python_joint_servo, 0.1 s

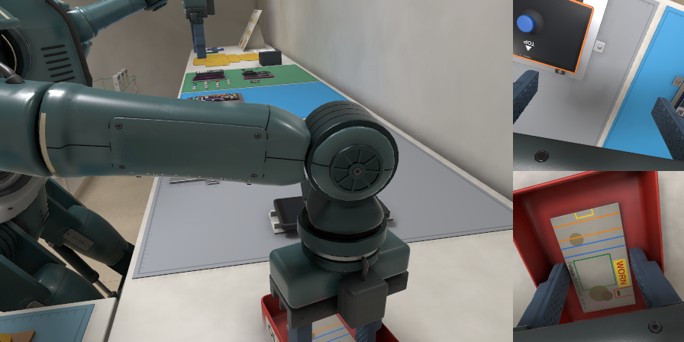R joints 86 71 -95 60 -86 82 -109, 456 -592 868, 0 1 -100, 99 14 0, 59. L joints 109 34 -84 105 -70 102 -106, 402 111 1078, 0 0 -100, 0 100 0, 110. Torso joints 351. Base. Camera 346 -825 1179, 17 89 -42, 98 -21 -6
right.servo_j([1.508, 1.244, -1.662, 1.050, -1.505, 1.431, -1.908])
right.gripper.move(0.059)
left.servo_j([1.911, 0.595, -1.465, 1.830, -1.216, 1.778, -1.853])
left.gripper.move(0.110)
torso.move(0.351)
base.move(0.000, 0.000, 0.000)

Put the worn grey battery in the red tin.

right.servo_j([1.512, 1.245, -1.660, 1.052, -1.507, 1.435, -1.907])
right.gripper.move(0.070)
